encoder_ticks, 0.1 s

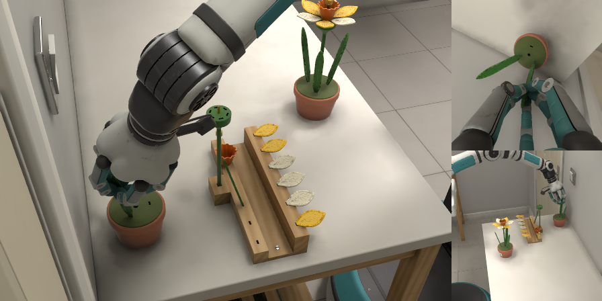R joints -17 70 52 -31 48 -19, 825 132 153, 33 -30 -89, 58 81 -5, 1, tips 0 -8 146, 14 -4 145, 6 5 146, -6 8 147, -14 -4 146. Torso joints 807. Base. Camera 822 677 704, -20 -71 -68, -96 27 0
1857,2840,2642,1697,2591,1829,1,0,-8,146,14,-4,145,6,5,146,-6,8,147,-14,-4,146,807,0,0,2048

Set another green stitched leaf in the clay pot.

1857,2843,2640,1696,2590,1830,0,1,-1,142,3,-1,139,-4,-6,136,-2,-4,140,-3,0,140,807,0,0,2048
